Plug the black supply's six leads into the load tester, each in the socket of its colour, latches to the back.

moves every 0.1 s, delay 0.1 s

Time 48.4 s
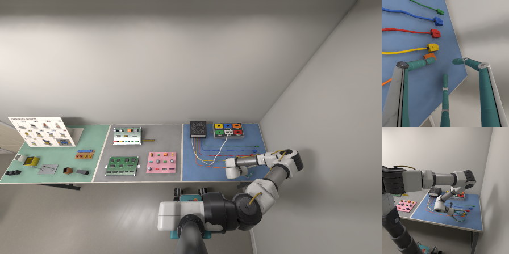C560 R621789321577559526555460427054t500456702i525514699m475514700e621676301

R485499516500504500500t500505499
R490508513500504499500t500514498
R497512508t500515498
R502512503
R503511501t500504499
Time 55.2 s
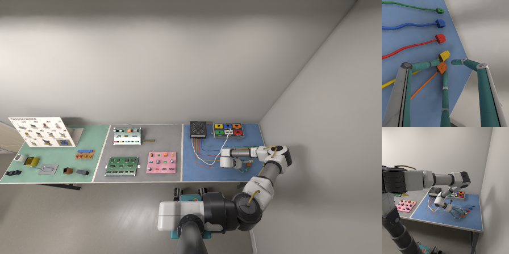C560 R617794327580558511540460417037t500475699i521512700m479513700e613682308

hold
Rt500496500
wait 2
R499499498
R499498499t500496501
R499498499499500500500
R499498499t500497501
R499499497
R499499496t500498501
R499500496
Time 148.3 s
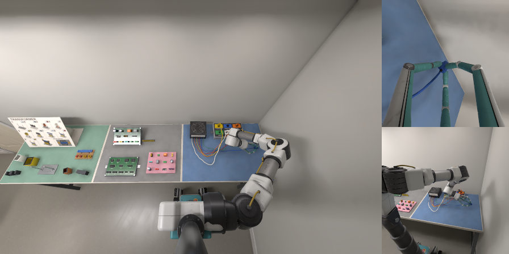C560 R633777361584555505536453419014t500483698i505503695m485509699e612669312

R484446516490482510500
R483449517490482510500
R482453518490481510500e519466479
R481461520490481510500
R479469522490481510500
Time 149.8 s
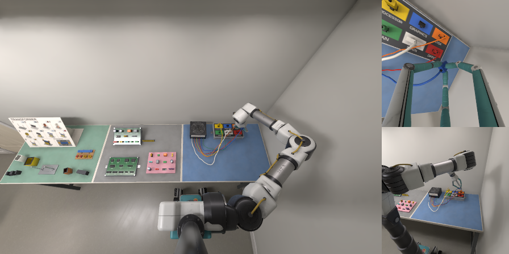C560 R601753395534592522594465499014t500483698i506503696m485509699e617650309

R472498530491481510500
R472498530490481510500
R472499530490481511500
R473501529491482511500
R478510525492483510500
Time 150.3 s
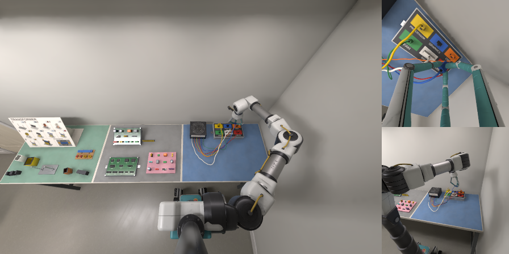C560 R588754408514598514594482529014t500483698i506503696m485509699e608655318

R483519519493485508500
R490528513494488506500
R495534508496490505500
R498536505497492504500
R499535503497494503500
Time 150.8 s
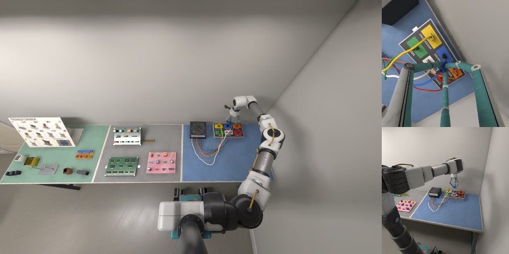C560 R583764413503600507589494546014t500483698i506503696m485509699e599664324

R499530502498496502500t499512496i501499500m513485494
R499523500
R499513499
hold
hold
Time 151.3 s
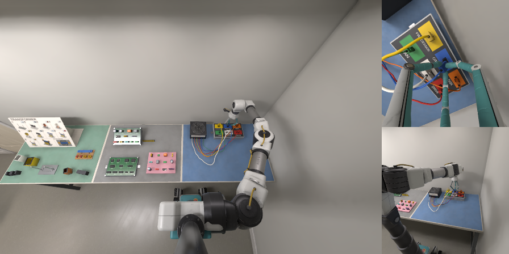C560 R583776414500600504587498550015t500483698i506503696m485509699e592673326

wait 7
Rt499511497i499500500
R498498497
hold
hold
hold
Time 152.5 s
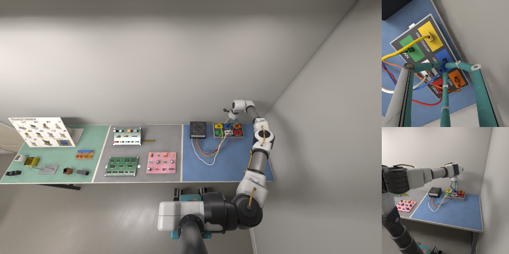C560 R583776414500600504587498550015t500483699i506503696m485509699e593673326

R498499497
R497500497
R497502497
R499504497
R499504498499499499500
R499504499500498499500
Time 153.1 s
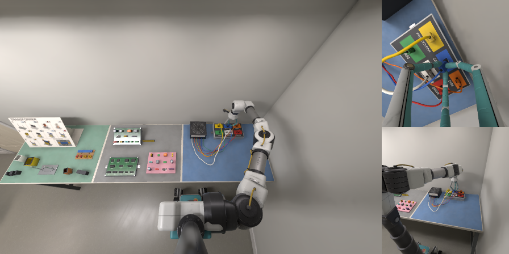C560 R583777414500600504587498550015t500483699i506503696m485509699e593673326

R498503501500497500500
R498502502501495500500
R498501503502495500500t499512496i498499499m514484493
R498501504503494500500t499514495i495498498m516483492
R498501505504496500500t499517495i490495496m520484491
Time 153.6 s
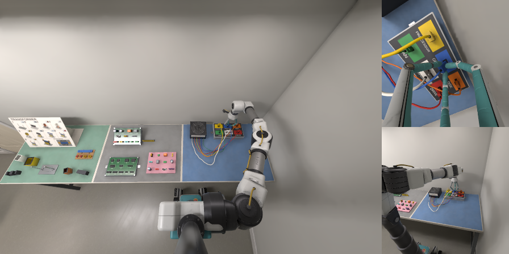C560 R583778415500600505584497555014t500483699i505503695m484508698e591675328

R499501505505497500500t499517494i493496497m520484490
R499500506505499500500t499516495i495497498m519485492
R499500506505501501500t499515495i496497498
R499500506505503501500
R499500504504504500500t499515495i494497497m520484491
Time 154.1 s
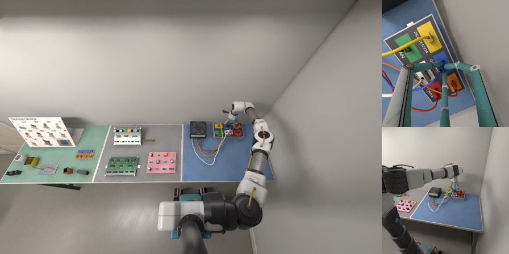C560 R583778418500599510582494557011t500484698i501501694m485508698e593675327

Rt499516495i497498498m520483491
R499499500502501500500
R499499500t499515496
hold
hold
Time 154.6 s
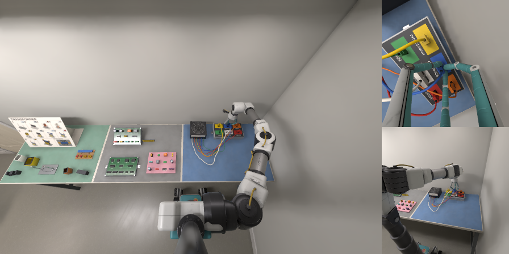C560 R583778419500599514584493554011t500483698i501500693m485508698e595674326

R499501499501502500500
R500503499501504500500
R500504498500506500500
R501505497500506500500
R500505498
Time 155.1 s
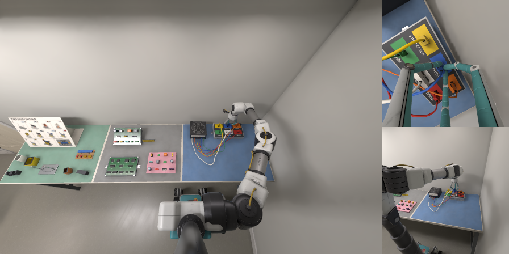C560 R583779419500599514586493550010t500483698i501500693m486509698e595674326

hold
hold
hold
R501506499500502499500
R502509499500504499500t499515495m517483492
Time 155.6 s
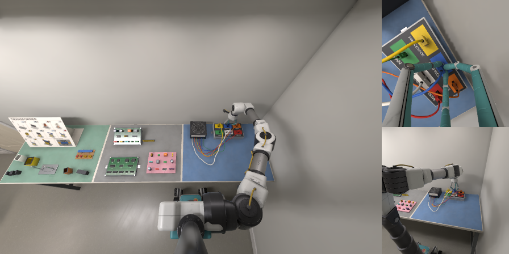C560 R583779419500599514588493548010t500483698i502500693m487509698e595675326

hold
hold
hold
R502510498500502500500
R503511498501503500500
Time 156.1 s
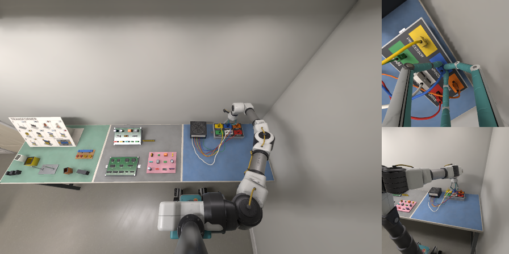C560 R584780419501599514589493545011t500484698i502501693m487509698e594675327

R503512498t499514496i494498498m515482493
hold
Rt500516495i492496497m517487493
hold
hold
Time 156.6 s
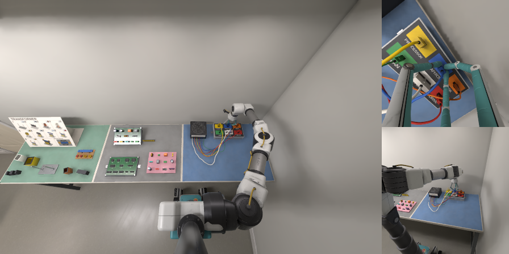C560 R584781419501599514590493542011t500483698i503501694m488510697e594676326

R503508497
R503509497
hold
R503508497
R502505498499498499500m516485493
R501501499499496499500
R500498500499494499500
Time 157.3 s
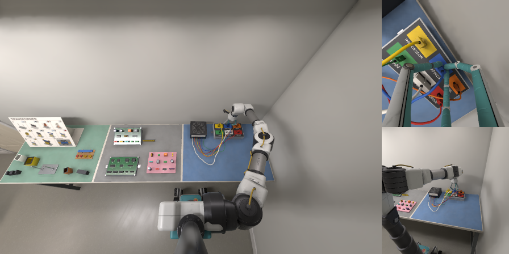C560 R584781419501599514590493544010t500484698i503501694m489511697e594676327

R500495501500493499500
R500495500
hold
Ri495497498m519485492
hold
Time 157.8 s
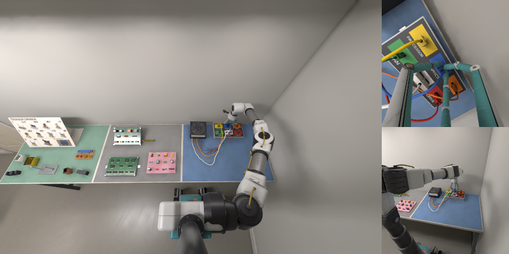C560 R583780419500599513587493549010t500484698i501501693m487510698e594676326

hold
R500497500t500508498i497499499m510493496
R500498501t500500499i499500500m500500499
Rt500499500i501500500m499501500
R499498501t500499500i502501500m499501500
R499498501t500499500i503502500m499501500
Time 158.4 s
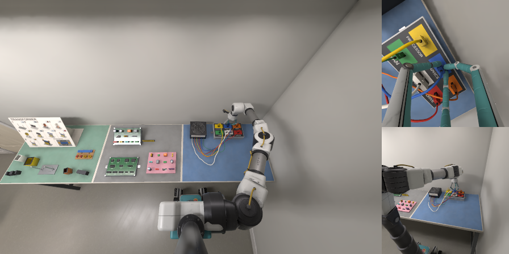C560 R583780419500599514587493549013t500481698i502501694m485510698e593676326

R499497500t500498500i503502500m498501500
R499488499t500495500i511507503m496501500
R499476499i511507504m497501501
R499466498t500492501i516509504m492503501
R499460498501500500500t500491501i514508503m491504501
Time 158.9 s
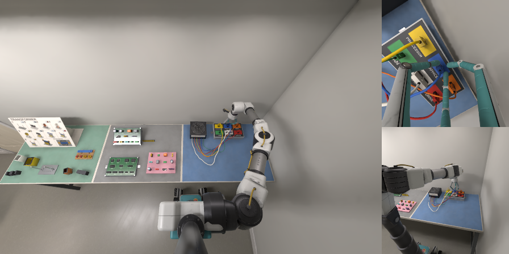C560 R583778420501599514587493549027t500476698i512507696m482512699e594674325

R498452497503500500500t500494501i511506502
R498446495505500500500t500499500i504503501m497501500
R493448486507500500500t500496500i506503500m495503500
R487456475508500500500t500490500i510506500m491505500
R481470465509499500500t500485500i514508500m487508500
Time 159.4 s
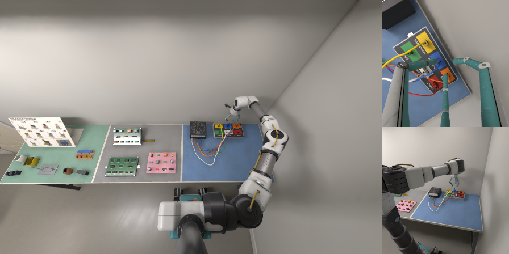C560 R583758419501598519587490549050t500468699i526515699m473516699e604662321

R477482458509499501500t500487500i512507500m488507500
R475490455509499501500
R474493454509500501500e527490470
R473493454509500501500
R473493455509500501500
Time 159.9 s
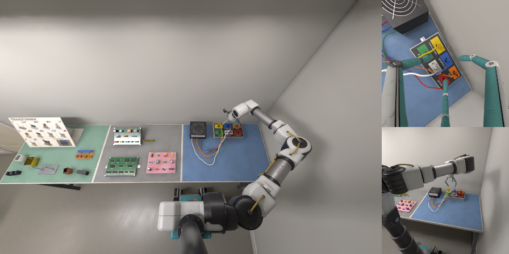C560 R574749404500594533586483547084t500451700i542524699m458525699e618655307

R476494459508499501500
R481496466506499500500
R487497478
R493498489501500500500
hold
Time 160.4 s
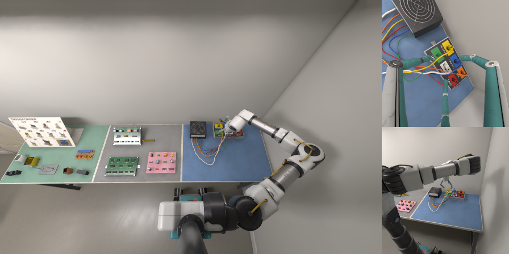C560 R565747389499590544586478546085t500451700i542524699m458525699e625653299

hold
R499499499500500500500
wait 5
R499500499
hold
hold
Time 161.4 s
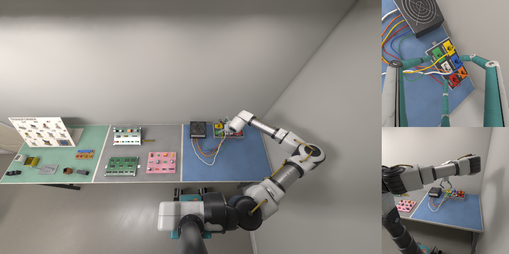C560 R565747388499590544586479546085t500451700i542524699m458525699e625653298

hold
hold
hold
hold
hold
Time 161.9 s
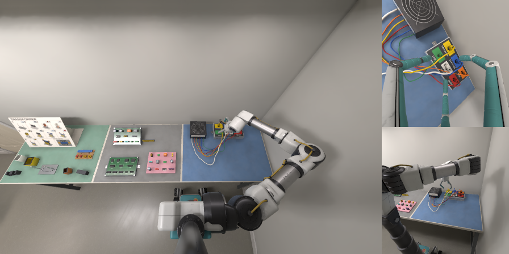C560 R565747388499590544586479546085t500451700i542524699m458525699e625653298

hold
hold
hold
hold
hold
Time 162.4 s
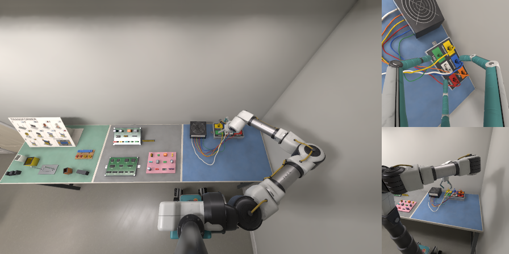C560 R565747388499590544586479546085t500451700i542524699m458525699e625653298

done
